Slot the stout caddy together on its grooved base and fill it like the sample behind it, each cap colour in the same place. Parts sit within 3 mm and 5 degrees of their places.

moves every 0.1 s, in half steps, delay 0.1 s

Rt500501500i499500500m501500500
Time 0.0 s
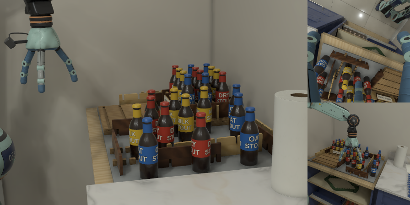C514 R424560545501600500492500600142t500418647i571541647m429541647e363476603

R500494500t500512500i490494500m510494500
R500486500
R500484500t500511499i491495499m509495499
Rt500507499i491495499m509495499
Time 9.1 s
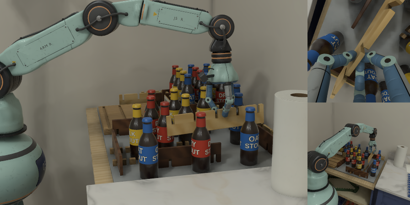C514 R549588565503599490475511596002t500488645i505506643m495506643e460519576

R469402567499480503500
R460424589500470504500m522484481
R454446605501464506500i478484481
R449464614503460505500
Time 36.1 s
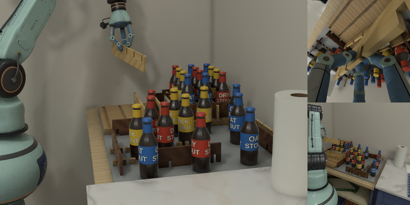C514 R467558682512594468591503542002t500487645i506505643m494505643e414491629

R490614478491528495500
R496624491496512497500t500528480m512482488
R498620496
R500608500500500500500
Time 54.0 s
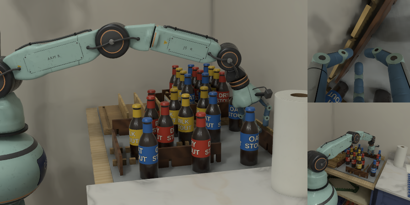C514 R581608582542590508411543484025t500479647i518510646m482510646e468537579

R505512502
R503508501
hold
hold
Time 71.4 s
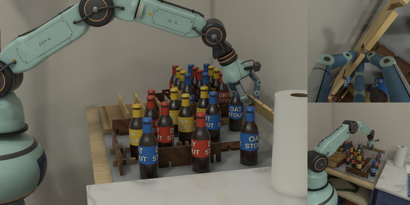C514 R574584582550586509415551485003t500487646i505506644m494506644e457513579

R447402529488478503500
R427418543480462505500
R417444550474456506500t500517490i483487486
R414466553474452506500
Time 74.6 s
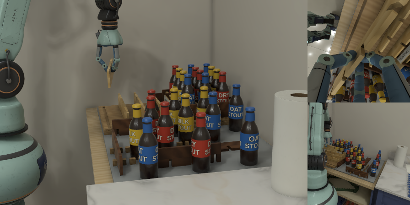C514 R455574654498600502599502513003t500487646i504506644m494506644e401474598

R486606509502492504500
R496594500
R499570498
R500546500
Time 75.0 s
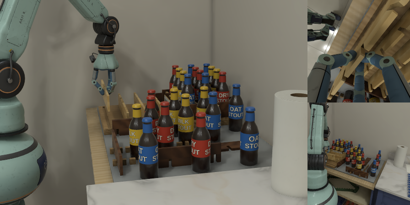C514 R451597657495600502597504522003t500487646i504506644m494506644e409479607

R500522500
hold
hold
R501512497499500498500
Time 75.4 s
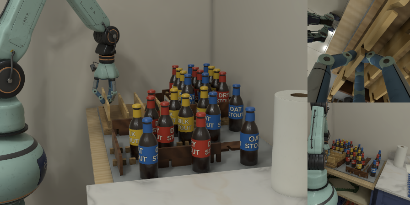C514 R451603657495600502597504522003t500487646i504506644m494506644e412481609

R500526496497500499500
R499528498
R500522500
R500514500
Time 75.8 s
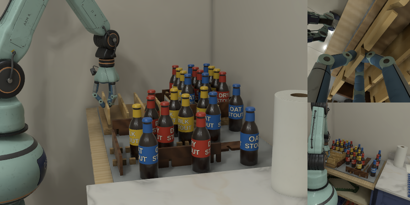C514 R451607657496600501597504522003t500487646i504506644m494506644e414482611

R501506502
R499502503
R500502504
R499504503
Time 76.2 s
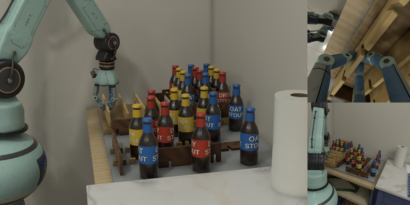C514 R451610657496600501597504522003t500487646i504506644m494506644e415483612

R500504500503502501500
R500506500
R500508500504500500500
R500506500
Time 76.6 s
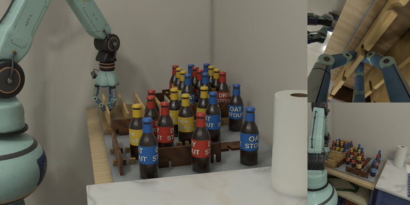C514 R451611657495600502598504521003t500487646i504506644m494506644e415483613

hold
hold
Rt500509496i491493494m509494495
Rt500499500i499500500m501500500
Rt500498500i502501500m498501500
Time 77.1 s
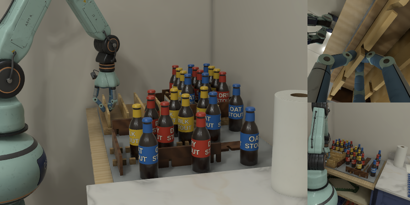C514 R451611657495600504598504522003t500487646i504506644m494506644e415483612

Rt500496500i503502500m497502500
Rt500494499i508504500m494503500
Rt500493500i510503501m493503501
Rt500496501i509503502m493503502
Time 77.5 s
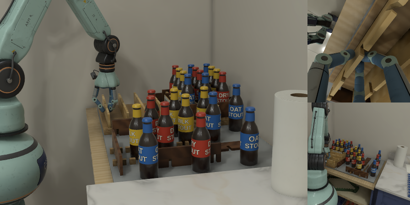C514 R451611657495600504598504522011t500483646i508508644m490508644e415483612

Rt500499501i506501502m495502502
Rm496501501
Ri502500501
hold
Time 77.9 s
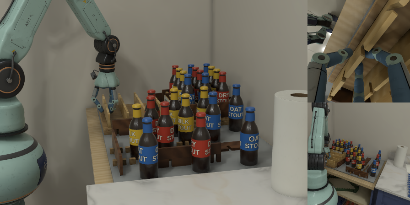C514 R451611657495600504598504522025t500479647i517510647m483510646e415483612

Ri501500500
Rm500500501
R500492500
R500478500
R502462490
R505450473
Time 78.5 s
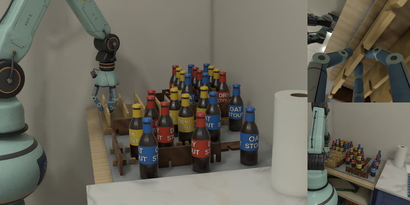C514 R451609657495600504598504522025t500479647i518510647m482511647e414482611

R510450445499500498500
R516458411
R519472390498502496500
R520482382497502495500
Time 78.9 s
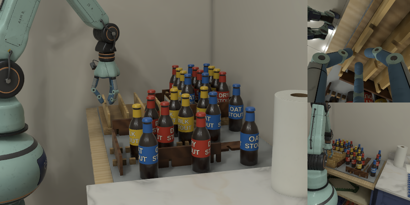C514 R453599645497600504598502522025t500479647i518510647m482510647e408477601

R520490378497502495500
R520494378497502495500
R522498377497502493500
R522500377498502492500
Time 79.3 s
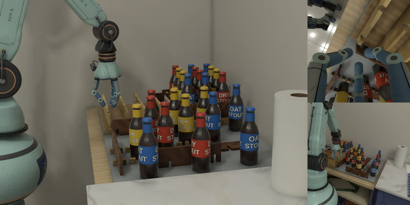C514 R458596619501600504598499520025t500479647i518510647m482510647e402473590

R520500378498502492500
R520498378497502493500
R521500375497502493500
R524504376497502495500
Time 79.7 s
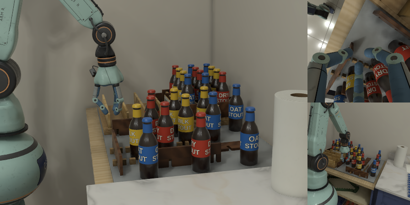C514 R463596593506600504598493519025t500479647i518510647m482510647e398472583

R521510384496502495500
R520514396496502495500
R516520420
R510526451
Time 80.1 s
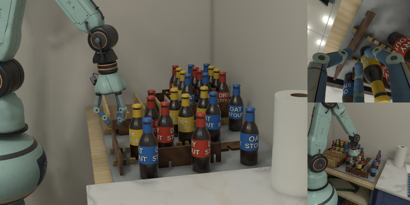C514 R468597568510599503598490518025t500479647i518510647m482510647e402473579

R506524475
hold
R500504500
hold
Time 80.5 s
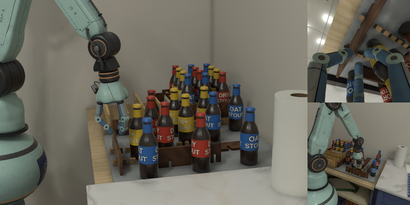C514 R470601561510599502598489518025t500479647i518510647m482510647e407474576

hold
R500516500t500497500i503502500m497501500
R499532498
R500540500
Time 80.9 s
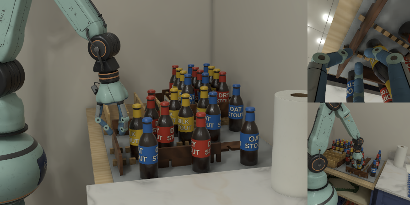C514 R469603561510599501598489518026t500479647i518511647m482511647e409475576

R500540500
R500532500
R502524499
R500514500
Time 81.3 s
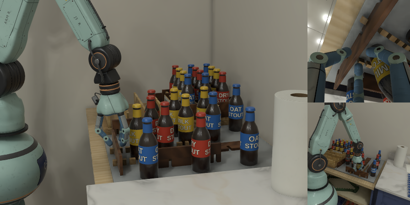C514 R469611561510599501598490518031t500476647i521512647m479511647e415477574

hold
hold
R500500500
Rt500506500i495497500m506497500
Rt500512500i490494500m511494500
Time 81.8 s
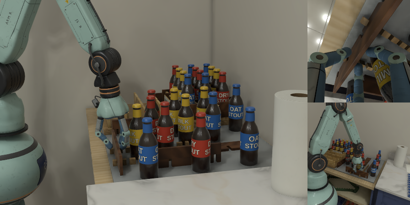C514 R469613561510599501598489517032t500476647i521512647m479512647e417478574

Rt500512500i490494500
Rt500505498i494496497m507496497
Rt500513493i483490490m517490489
Rt500521487i476486481m525485480
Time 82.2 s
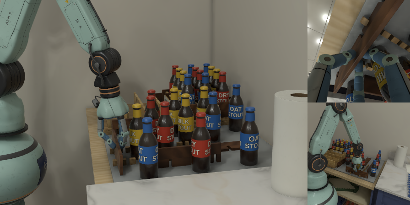C514 R469613561510599501598490517012t500486647i512507647m488507647e417478574

R500498500t500523486i477486482m523485481
R501484502t500524484i480485483m520484482
R498466505501498497500i481485484m520484483
R489450525499494498500t500525484i481484483m520483482
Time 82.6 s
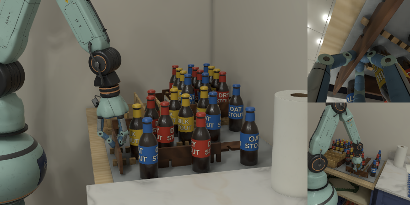C514 R469612561510599501598490517003t500487645i506505643m495505643e416478574

R479442550498488501500t500524484i477484479m524484478
R465446580498478501500
R456456604496468502500
R453466617497460504500
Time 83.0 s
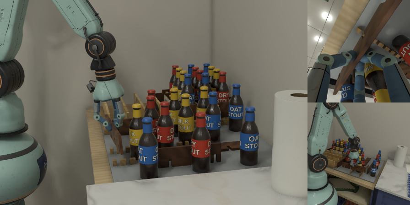C514 R465600571511599501596489527002t500487645i506505643m495505643e402472579

R454474619497456504500
R460478622497452504500
R466480626498450505500i476484479
R476480628498448505500
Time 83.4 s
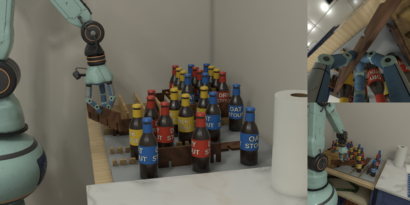C514 R455594597509600500583492556002t500487645i506505643m495505643e390470583

R486478630498446505500
R499478631498444505500
R510478630500444504500
R520480629500446504500
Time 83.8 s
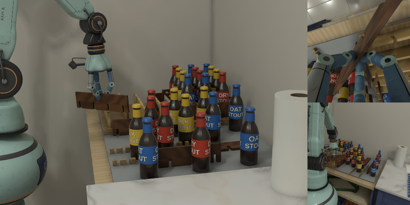C514 R451589625506600500554497584002t500487645i506505643m495505643e393471587

R529480628500446504500
R539480625500448504500
R548482621502452504500
R554486621502456504500
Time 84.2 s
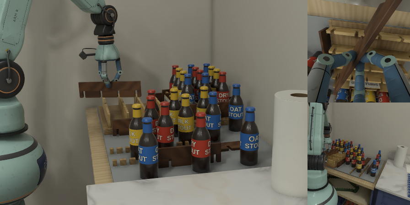C514 R456584652503600500518500598002t500487645i506505643m495505643e404475600

R554490616501462502500
R551504604501468502500
R542520586503476501500
R526532556503486501500
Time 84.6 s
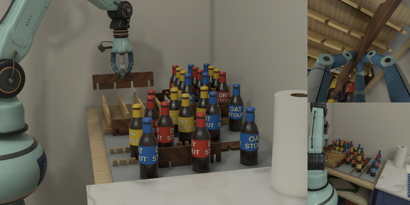C514 R467582677500600499489501599002t500487645i506505643m495505643e415485617

R513536527
R505524506
hold
hold
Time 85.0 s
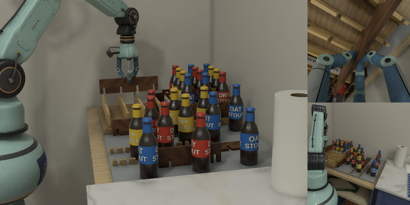C514 R471589685500600500482500598002t500487645i506505643m495505643e420492624

hold
R499514498503500501500
R498528496505502502500
R498530496
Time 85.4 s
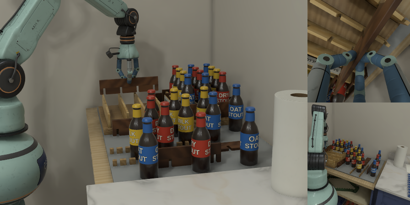C514 R471590685500600501483499598002t500487645i506505643m495505643e420491623

R498524501
R498526501
R500530500
R500526500
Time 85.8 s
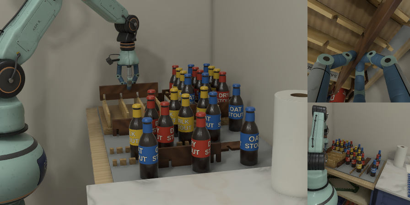C514 R471596684499600503483497599002t500487645i506505643m495505643e422493624

R500522500
R500526500
R500532500
R500532500
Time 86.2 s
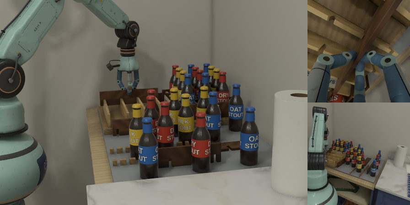C514 R471602684499600503483497599002t500488645i505505642m495506643e423495626

R500526500m524483478
R500514500
hold
hold
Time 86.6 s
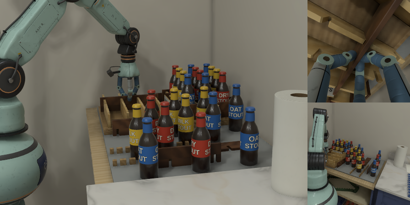C514 R471607685499600503484497599002t500488645i505505642m495505643e425497628

Rt500513493i487491491m513491490
Rt500500499i499500500m501500500
Rt500498500i502501500m498501500
Rt500496500i503502500m497502500
Rt500497500i503502500m497502500
hold
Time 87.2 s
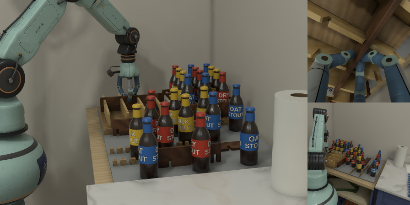C514 R471607685499600503483497599008t500484645i508507643m493507643e425497628

hold
Rt500499500i503501501m496501501
Rt500498501i506501502m494501502
Rt500498501i507502502m493502502
Rt500498501i506502502m494501502
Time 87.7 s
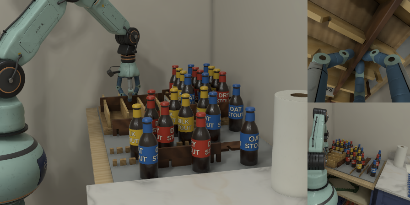C514 R471607685499600503484497599015t500482646i512509644m489509644e425497627

Rm495501501
Rt500499500m496501501
R500492500i503501501m496501501
R500478500i503501502m495501502
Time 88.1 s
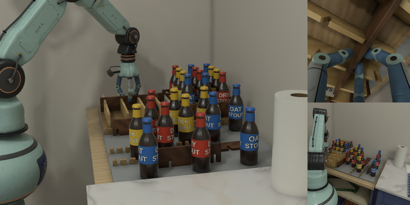C514 R471607684499600503483497599021t500480646i515510645m485510645e425497627

R500454500i502500501m498501501
R500430500
R505408491498504501500m501500500
R514394478498510501500
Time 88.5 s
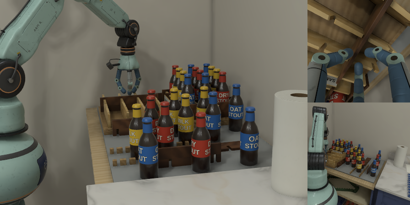C514 R471598685499600503484497599026t500480646i518511647m481511647e422493625

R530400455500524500500
R547416430499544503500
R555442415499556503500
R557466414498560501500
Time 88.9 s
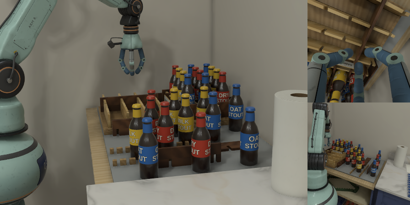C514 R477577675499600503503497600025t500480646i518510647m482511647e419487615

R553482416498562501500
R550492422496562502500
R549496424496564502500
R548500427498562501500
